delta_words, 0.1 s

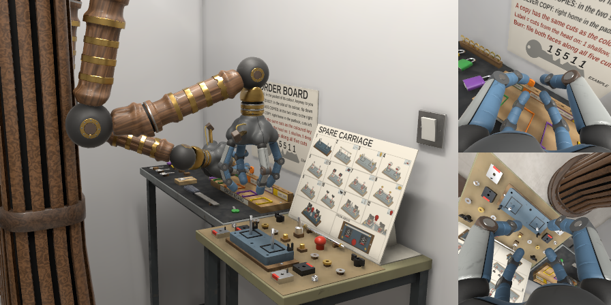R 59 414 1432, 0 100 0, -38 0 92, 78, tips 0 -49 179, 49 0 179, 0 48 179, -48 0 179. L 38 482 1944, 65 22 73, 47 -87 -16, 39, tips 0 29 179, 29 0 179, 0 -29 179, -29 0 179. Base. Camera 598, 0 23 97, 100 0 0

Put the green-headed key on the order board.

R right 0 open 1t500500500i500500500m500500500r500500500 L left 1 down 1 near 9 tipnear 6 ccw 7 tipright 2 close 1t500500500i500500500m500500500r500500500 B500500500
